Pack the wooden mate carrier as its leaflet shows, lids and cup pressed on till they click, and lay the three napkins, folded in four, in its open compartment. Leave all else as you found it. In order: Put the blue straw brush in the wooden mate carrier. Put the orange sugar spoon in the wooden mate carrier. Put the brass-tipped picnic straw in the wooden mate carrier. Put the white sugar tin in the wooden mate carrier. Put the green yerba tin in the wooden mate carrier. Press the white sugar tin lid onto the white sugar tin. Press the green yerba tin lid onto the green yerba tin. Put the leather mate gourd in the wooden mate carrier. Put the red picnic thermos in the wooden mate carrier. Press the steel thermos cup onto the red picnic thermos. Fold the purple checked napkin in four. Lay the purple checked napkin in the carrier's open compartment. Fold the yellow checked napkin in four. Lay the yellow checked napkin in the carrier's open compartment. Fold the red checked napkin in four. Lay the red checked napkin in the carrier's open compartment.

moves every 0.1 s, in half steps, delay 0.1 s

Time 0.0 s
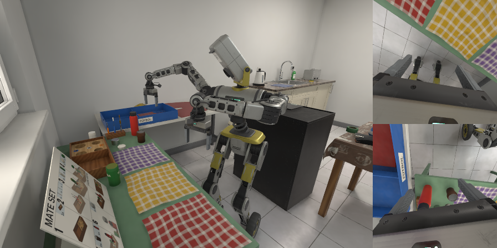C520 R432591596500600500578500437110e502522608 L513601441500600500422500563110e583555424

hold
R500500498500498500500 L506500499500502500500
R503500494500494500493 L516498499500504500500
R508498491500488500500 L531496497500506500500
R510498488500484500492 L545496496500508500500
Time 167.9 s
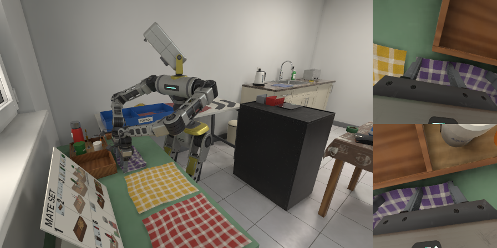C520 R388649502485598491448500585062e377575574 L412649463485598491448500585062e486576446

hold
hold
L500508498
R500508500500500500496 L500508498500500498496
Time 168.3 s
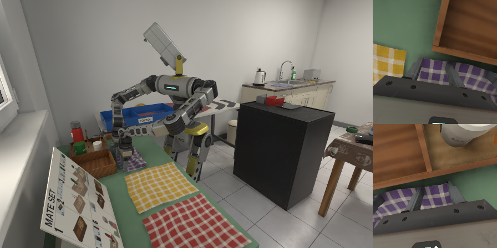C520 R388649502485598491448500585058e377575574 L412649463485598491448500585058e486576446

hold
hold
hold
R500508502500500498496 L502508498500500500496
hold
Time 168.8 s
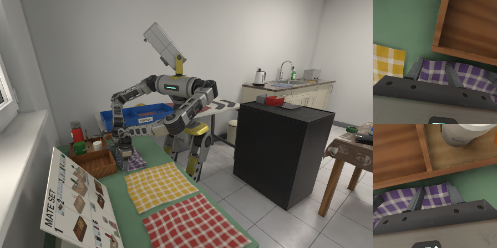C520 R388649502485598491448500585054e377575574 L412649464485599491448500586054e486576446

R500508500
hold
R500508500500500500496 L500508498500498500496
hold
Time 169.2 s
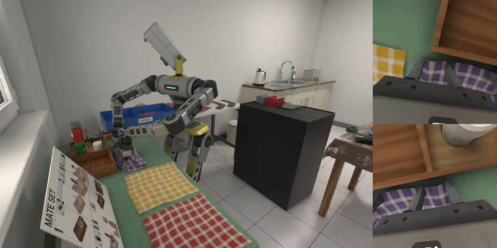C520 R388649502485598491448500585047e377575574 L412649464485598491448500585047e486576446

L502508498500500498500
hold
R500508502500500500496 L500508498500500500496
hold
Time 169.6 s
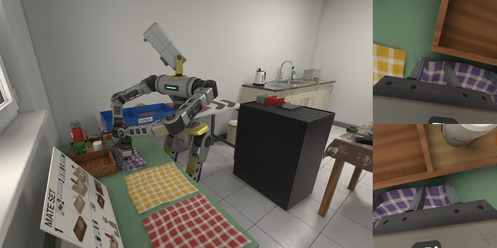C520 R388649502485598490447500585043e377575574 L412649464485598491448500585043e486576446

R500508502 L502508498
hold
R500508502502502498495 L502508498500500498496
hold
R500508502 L500508498
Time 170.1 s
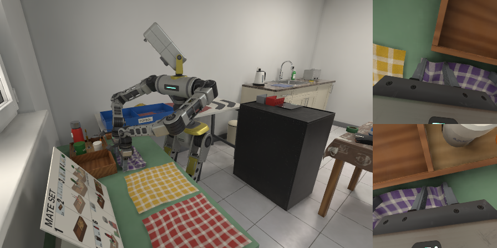C520 R389649502485598491448500585038e377576574 L412649464485598491448500586039e486576446

R500508502500500500500
R500508502500500500497 L502508498500500500496
hold
L502508498
